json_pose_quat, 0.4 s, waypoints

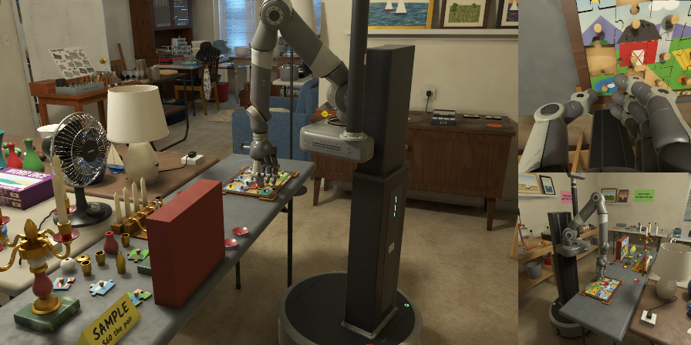R 344 133 65, -4 -4 -100, 17 -99 3, 23, tips 0 -24 176, 30 22 178, 0 22 178, -30 22 178. Base. Camera -743 1473 722, 60 -72 -34, -77 -63 -2
{"arm": {"position": [0.344, 0.133, 0.065], "rotation": [0.019, 0.996, 0.083, -0.023], "gripper": 0.023, "thumb": [0.000, -0.024, 0.176], "index": [0.030, 0.022, 0.178], "middle": [0.000, 0.022, 0.178], "ring": [-0.030, 0.022, 0.178]}, "base": [0.000, 0.000, 0.000]}

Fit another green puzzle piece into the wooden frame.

{"arm": {"position": [0.376, 0.148, 0.208], "rotation": [0.020, 0.996, 0.083, -0.024], "thumb": [0.000, -0.024, 0.175], "ring": [-0.030, 0.023, 0.178]}}
